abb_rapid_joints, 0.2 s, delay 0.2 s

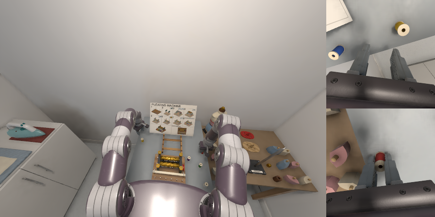R joints 13 72 4 90 2 12 -15, 463 -281 29, 1 0 -100, 0 100 0, 20. L joints 9 76 9 55 1 41 50, 574 269 71, 0 -1 -100, -87 50 0, 43. Torso joints 835. Base. Camera 26 8 916, 72 7 -69, 10 -100 0
T_ROB_R: MoveAbsJ [13.1,72.3,4.4,90.4,1.8,12.2,-14.7], vmax, fine, tool0;
T_ROB_R: g_MoveTo 20.0;
T_ROB_L: MoveAbsJ [9.1,75.7,9.0,54.6,0.6,40.7,50.5], vmax, fine, tool0;
T_ROB_L: g_MoveTo 43.3;
Set_torso [835.4];
Set_base [0.0,0.0,0.0];

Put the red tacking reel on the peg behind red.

T_ROB_R: MoveAbsJ [13.1,69.5,4.7,92.9,1.8,12.2,-14.6], vmax, fine, tool0;
T_ROB_R: g_MoveTo 9.8;
Set_base [-0.1,0.0,0.0];
